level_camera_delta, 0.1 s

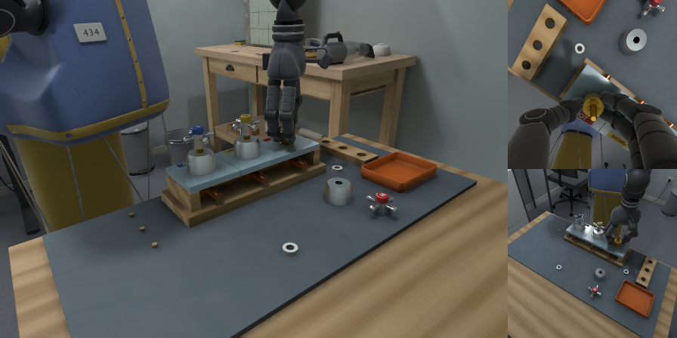R 61 238 688, -1 100 0, -35 0 -94, 24, tips 0 -24 176, 15 22 178, -15 22 178. Camera 1165, -1 43 90, 100 3 0

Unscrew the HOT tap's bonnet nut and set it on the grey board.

R499498499500448499485t500523490i500483494m500482493
